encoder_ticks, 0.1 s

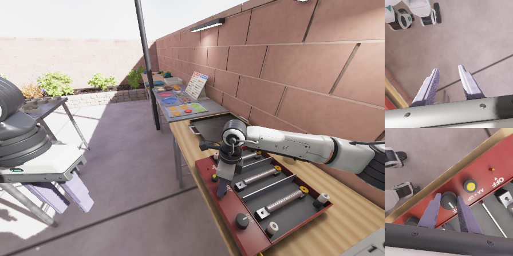R joints 84 34 -88 101 -95 89 3, 454 -127 921, 0 1 -100, 90 -43 0, 37. L joints 115 68 -93 128 -71 100 -118, 330 270 1065, 0 0 -100, 0 100 0, 47. Torso joints 387. Base. Camera 159 -3 1379, 85 -3 -52, -3 -100 0
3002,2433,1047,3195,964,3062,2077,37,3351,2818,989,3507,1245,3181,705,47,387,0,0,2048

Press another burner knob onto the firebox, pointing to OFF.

2996,2432,1043,3191,959,3056,2074,27,3350,2816,989,3504,1244,3181,704,47,387,0,0,2048
